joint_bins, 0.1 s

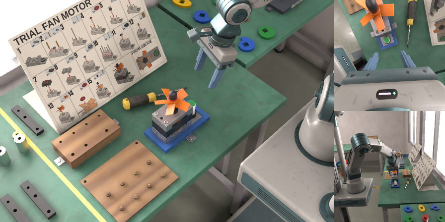R joints -117 -46 -86 136 -52 47 -10, 396 108 150, 8 25 -96, 96 -27 1, 64. Torso joints 495. Base. Camera -168 802 1117, 45 -43 -78, -69 -72 0

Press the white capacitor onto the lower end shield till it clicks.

133 131 137 122 135 147 123 190 128 128 128 128
